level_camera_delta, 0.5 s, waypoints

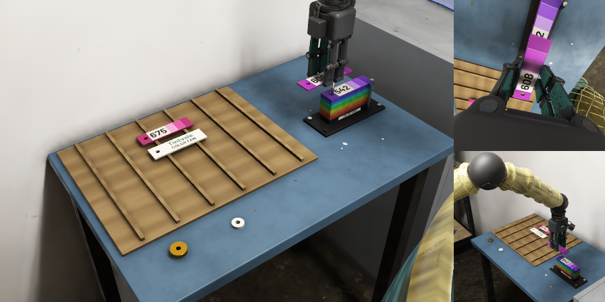R 191 573 949, -1 100 -2, 57 -1 -82, 35. Base. Camera 1500, -2 64 77, 100 3 0

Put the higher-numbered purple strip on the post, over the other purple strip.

R562511541500500499492
